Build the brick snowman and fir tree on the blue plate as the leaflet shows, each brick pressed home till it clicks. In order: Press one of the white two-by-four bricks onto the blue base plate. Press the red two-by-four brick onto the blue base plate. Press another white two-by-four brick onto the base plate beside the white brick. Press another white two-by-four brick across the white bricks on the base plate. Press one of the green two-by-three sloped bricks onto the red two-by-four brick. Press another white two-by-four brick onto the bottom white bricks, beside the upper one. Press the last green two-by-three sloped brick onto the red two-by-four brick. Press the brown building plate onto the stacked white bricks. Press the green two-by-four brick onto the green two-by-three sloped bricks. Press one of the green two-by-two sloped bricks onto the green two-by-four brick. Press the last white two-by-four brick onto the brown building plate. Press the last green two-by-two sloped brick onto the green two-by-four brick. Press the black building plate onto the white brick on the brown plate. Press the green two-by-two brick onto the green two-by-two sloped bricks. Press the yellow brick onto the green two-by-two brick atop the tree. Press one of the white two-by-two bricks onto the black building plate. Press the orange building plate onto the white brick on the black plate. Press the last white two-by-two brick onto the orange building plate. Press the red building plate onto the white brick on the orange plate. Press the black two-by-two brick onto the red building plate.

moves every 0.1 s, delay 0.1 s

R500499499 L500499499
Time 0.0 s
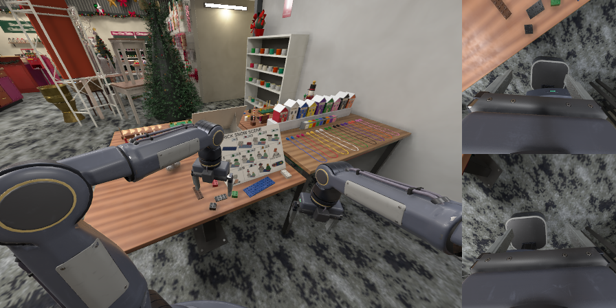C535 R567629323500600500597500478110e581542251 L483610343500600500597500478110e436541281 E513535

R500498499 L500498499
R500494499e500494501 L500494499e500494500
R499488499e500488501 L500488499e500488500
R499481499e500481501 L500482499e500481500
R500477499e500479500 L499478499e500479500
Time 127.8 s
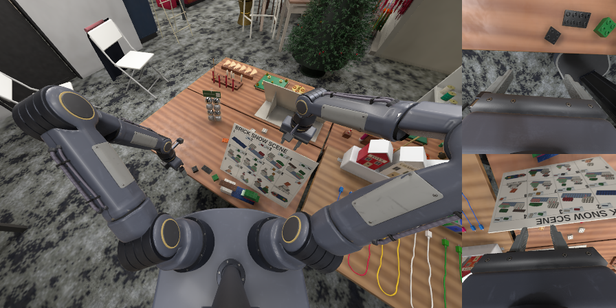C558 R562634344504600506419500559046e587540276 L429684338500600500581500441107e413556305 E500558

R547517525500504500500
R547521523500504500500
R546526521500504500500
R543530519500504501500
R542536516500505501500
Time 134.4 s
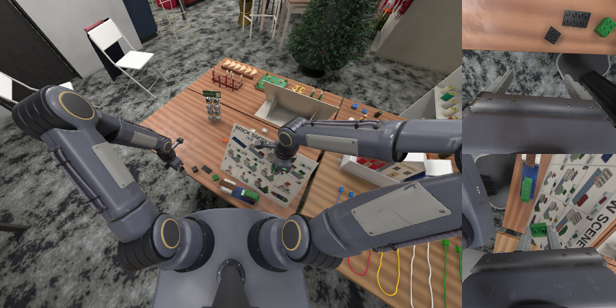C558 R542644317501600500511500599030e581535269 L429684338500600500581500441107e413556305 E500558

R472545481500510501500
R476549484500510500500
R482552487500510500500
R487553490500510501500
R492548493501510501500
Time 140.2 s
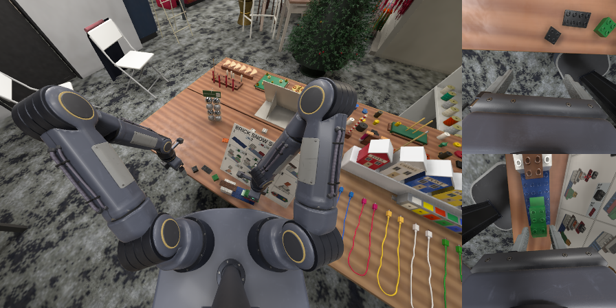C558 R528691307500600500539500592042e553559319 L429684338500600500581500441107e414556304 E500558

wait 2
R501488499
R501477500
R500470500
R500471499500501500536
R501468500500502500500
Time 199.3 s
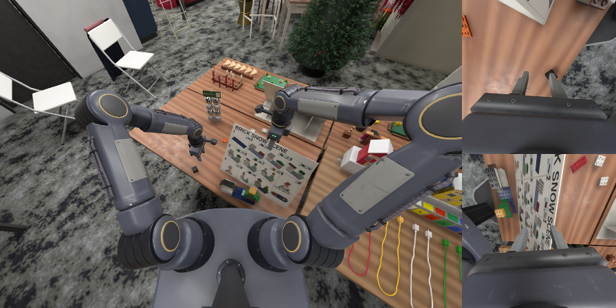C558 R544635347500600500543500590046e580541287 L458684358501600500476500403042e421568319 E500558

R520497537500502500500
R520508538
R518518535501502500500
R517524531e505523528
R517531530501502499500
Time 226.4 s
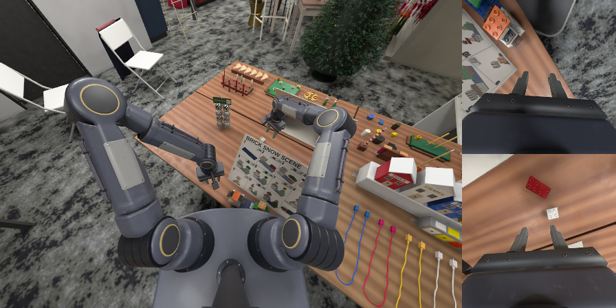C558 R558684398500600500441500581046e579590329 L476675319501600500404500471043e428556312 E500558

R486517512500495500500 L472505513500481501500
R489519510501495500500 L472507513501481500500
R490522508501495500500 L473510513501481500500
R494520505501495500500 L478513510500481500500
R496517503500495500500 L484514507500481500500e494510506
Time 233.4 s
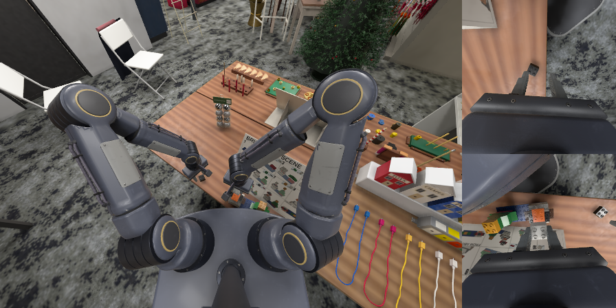C558 R506672305500600500410501544030e552550311 L459684328500600500432500426043e419559311 E500558

R500507499501499501500
R500503500
R501501500500500500500
hold
hold
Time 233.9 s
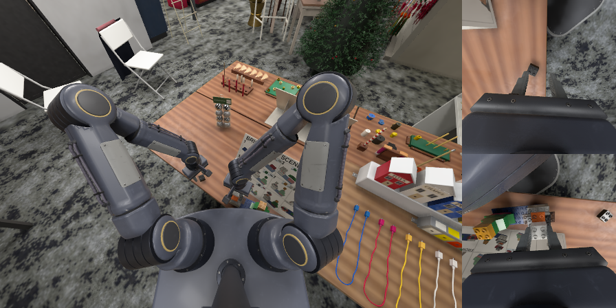C558 R506677305500600500410500543030e548553313 L459684328500600500432500426043e419559311 E500558

R500499499
hold
R500503499e500504504
R501507500
R501508500
R500506500
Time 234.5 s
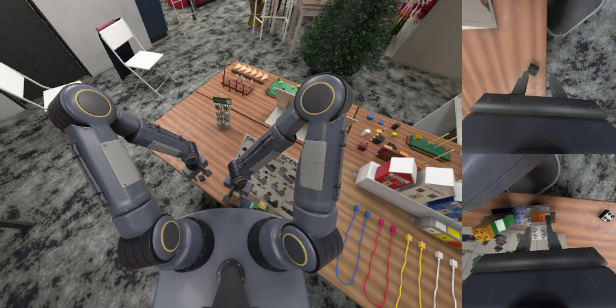C558 R506679305500600500410500543030e548554314 L459684328500600500432500426043e419559311 E500558

R500506499
R501506499
R501505499
R501505499
R501506499
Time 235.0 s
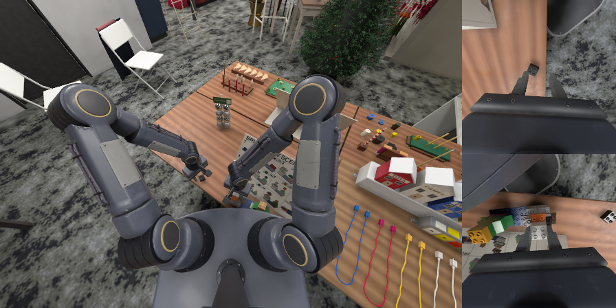C558 R506681305500600500410500543030e546556316 L459684328500600500432500426043e419559312 E500558

R501506499
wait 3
R501503499
R501500499500500500512
hold
R500499499
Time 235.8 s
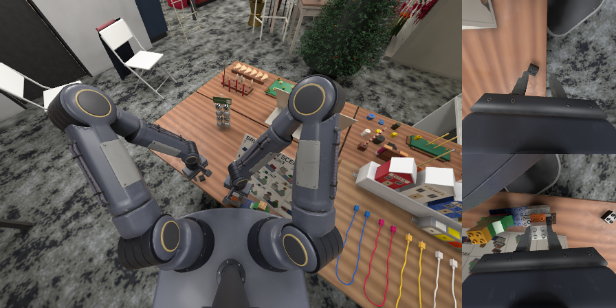C558 R506681305500600500410500543030e545556316 L459684328500600500432500426043e419559312 E500558

R500499499
hold
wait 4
R501500500
hold
hold
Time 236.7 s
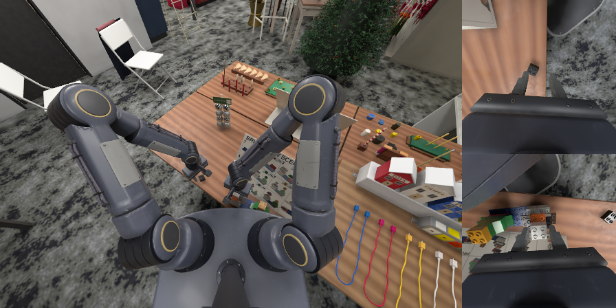C558 R506681305500600500410500543042e545556316 L459684328500600500432500426043e419559311 E500558

hold
R500490499
R500479499500501500536
R501468499501503500500
R502462499500506500500
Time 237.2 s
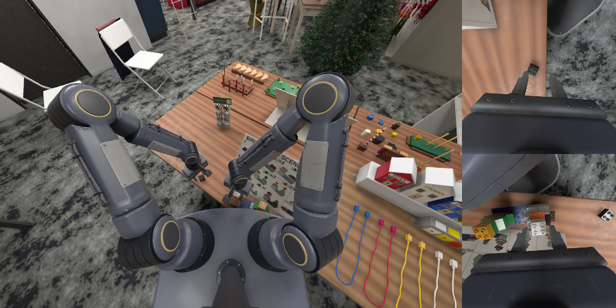C558 R506676305500600500410500544042e548553314 L459684328501600500432500426043e419559311 E500558

R505454500500508500500
R508448502500509500500
R513445504500509500500
R516446506500509500500
R521449510500510500500
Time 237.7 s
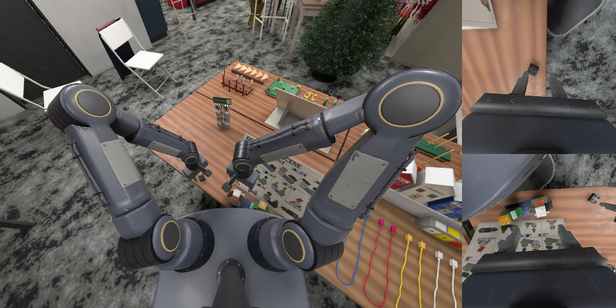C558 R510651307500600501418500557078e566541296 L459684328501600500432500426043e419559312 E500558

R525451513499510500500
R529455518499510500500
R533458523500509500500
R535466528500509500500
R537473533500510500500
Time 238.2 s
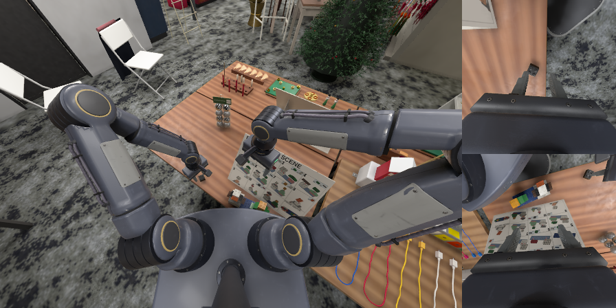C558 R524627316499600500428499570078e578535272 L459684328501600500432500426043e419559312 E500558

R536483538500510499500
R534491543500510499500
R530502547500510499500
R525510549500509500500
R519518549501509500500
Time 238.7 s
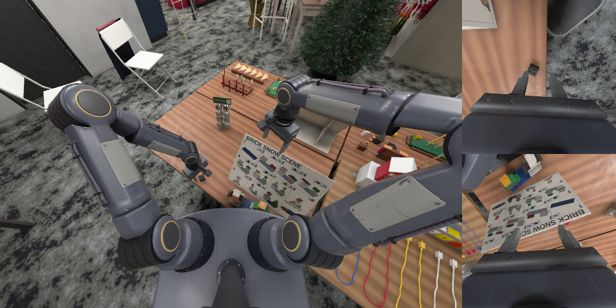C558 R541622337500600499442500581078e581536274 L459684328500600500432500426043e419559312 E500558

R514524548501510499500
R509531546501510499500
R505535544501509500500
R502539541501509500500
R499541537501510500500
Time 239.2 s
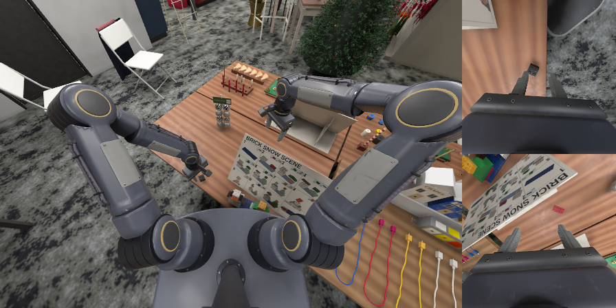C558 R547637361500600499456500590078e581546295 L459684328500600500432500426043e419559311 E500558

R496544534501510500500 L500500499500499500500
R494546531501509500500
R494550528501509500500
R493551525501510500500
R493552520501510500500e490537530 L500499499
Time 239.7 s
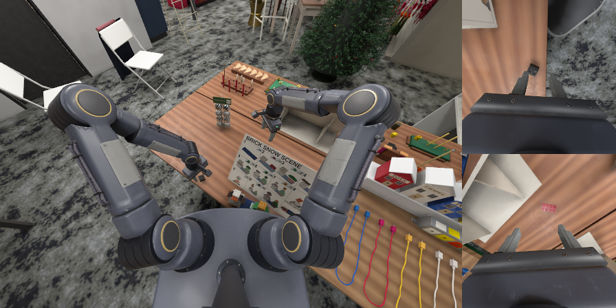C558 R545661378500600500471500596078e577562315 L459684327500600500433500426043e419559311 E500558

R493553517501509500500e490539528
R495555513501509500500
R496553510501509500500
R497548505500510500500
R498539503500509500500
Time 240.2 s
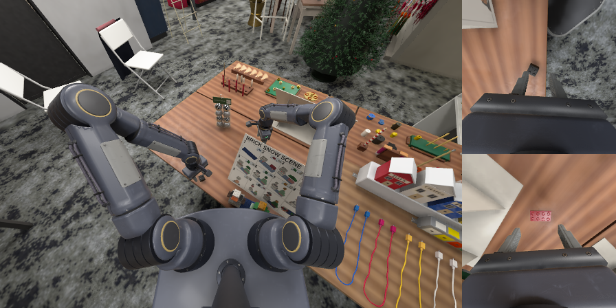C558 R542689386500600500488500599078e571581328 L459684327500600500433500426043e419559311 E500558

R498527501501507500500
R499516499501505500500
R500507499
hold
hold
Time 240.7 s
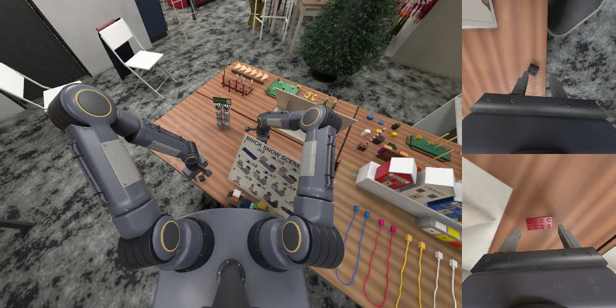C558 R542699386500600500498500600078e569590332 L459684327500600500433500426043e419559311 E500558

hold
hold
hold
R499498499
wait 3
R500507499
R500514499500499500500
R500518499
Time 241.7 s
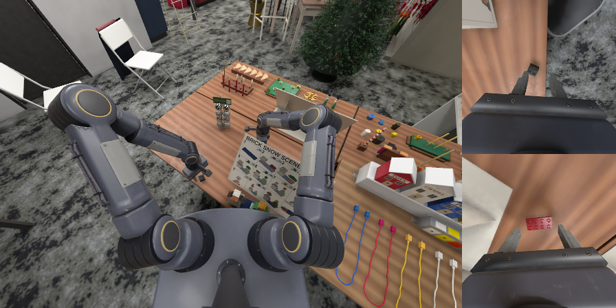C558 R542700386500600500498500600078e568590332 L459684327500600500433500426043e419559311 E500558

R500515500
R500512499
R501508499500500500460
R501505499500500500460
R501502500500500500460
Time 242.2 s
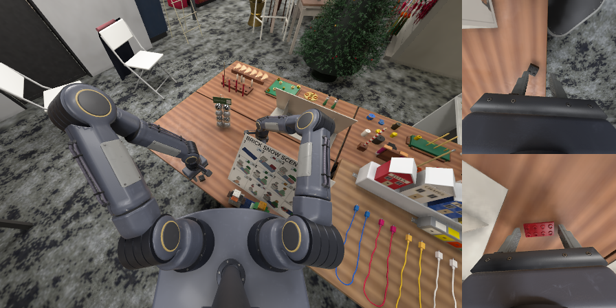C558 R542707386500600500497500600078e567596334 L459684327500600500433500426043e419559311 E500558

R500500500501500500460
R500499499501500500490
R500500499500500500490
R500500499500500500490
hold
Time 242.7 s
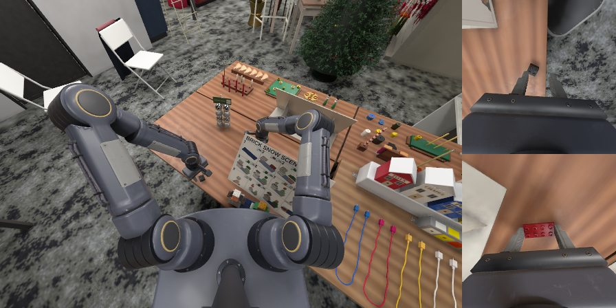C558 R542708386500600500497500600062e567596334 L459684327500600500433500426043e419559311 E500558

hold
hold
hold
R500494499
R500486499
R500474499500497500500
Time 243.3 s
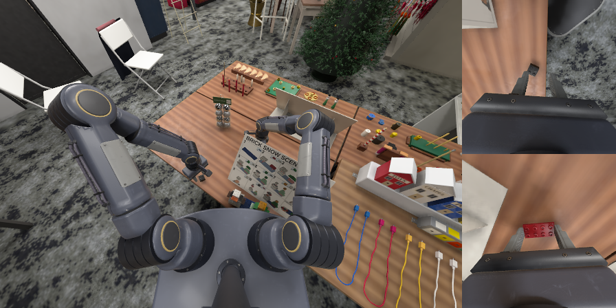C558 R542707386500600500497500600062e567596334 L459684327500600500433500426043e419559311 E500558

R500464498500494500500
R499452498500492500500
R498445497500491500500
R498442495500490500500
R497443493499491500500
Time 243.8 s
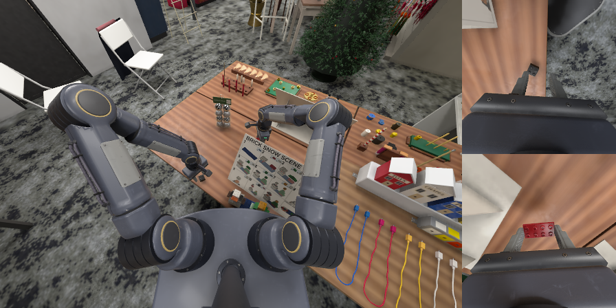C558 R542685386500600501485499599062e570582329 L459684327500600500433500426043e419559311 E500558

R497443491499491500500
R495444489500491500500
R494444486500490500500e506472479
R493445483500490500500e506474479
R492448480499491500500
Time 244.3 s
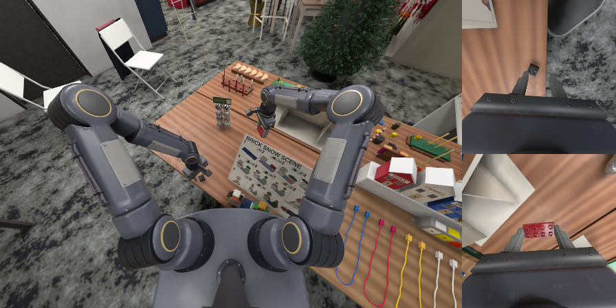C558 R539656380500600500468499595062e573565319 L459684327500600500433500426043e419559311 E500558

R490449477500491500500
R488452472500491500500
R487455468500491500500
R484459462499491500500
R482465458499490500500
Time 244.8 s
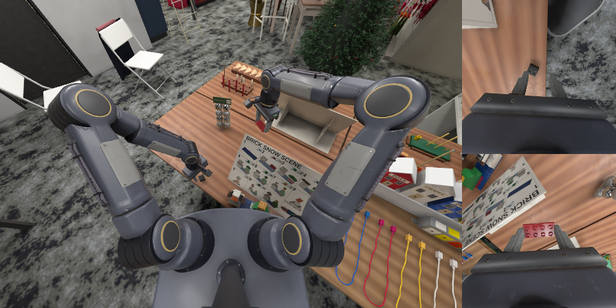C558 R533631367500600501453499588062e575551305 L459684327500600500433500426043e419559311 E500558

R480473454499490500500
R479480452500491500500
R478489449500491500500
R477496448500491500500
R478506449499491500500
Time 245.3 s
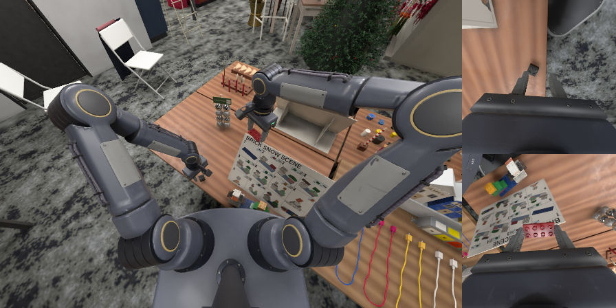C558 R523621343500600501439499579062e575540290 L459684328500600500433500426043e419559312 E500558

R477514449499490500500
R479522452499490500500
R481529455500491500500
R483536460500491501500
R485542464500491501500
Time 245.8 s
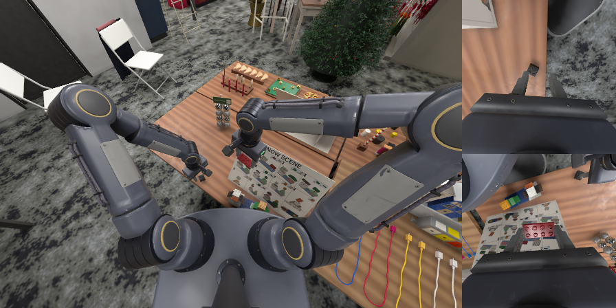C558 R512631319501600500427500568062e573537284 L459684328500600500433500426043e419559312 E500558

R488546472500491500500
R490550476500490500500
R492552482500490500500
R494551487500491500500
R497548491500491500500
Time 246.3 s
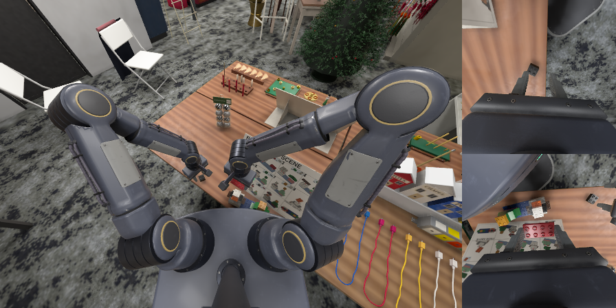C558 R507657307501600500416500554062e563542298 L459684328500600500433500426043e419559312 E500558

R499540495500491501500
R500527497500493501500
R500516498500495500500
R500508499
R500503500501499500500
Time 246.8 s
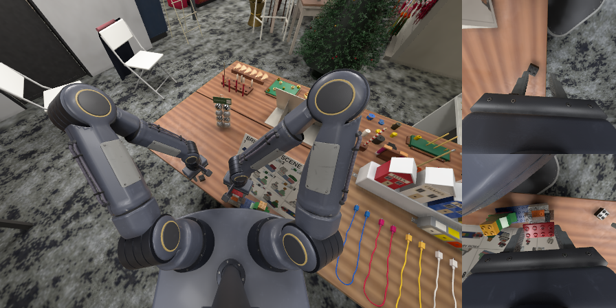C558 R506672305500600499410500543062e551550310 L459684328500600500433500426043e419559311 E500558

hold
hold
R501504499e500505505
R501508499
R501508499
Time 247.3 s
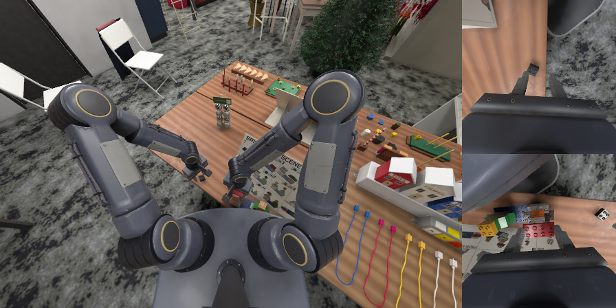C558 R506674305500600500410500543062e550550311 L459684328500600500433500426043e419559312 E500558

R500505499
R500505499
R500506499
R501505499
R501505499
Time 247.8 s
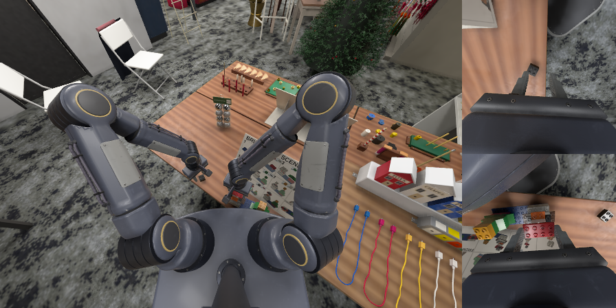C558 R506677305500600500410500543062e548553313 L459684328500600500433500426043e419559312 E500558

R501506499
R501506499
hold
hold
hold
R501503499
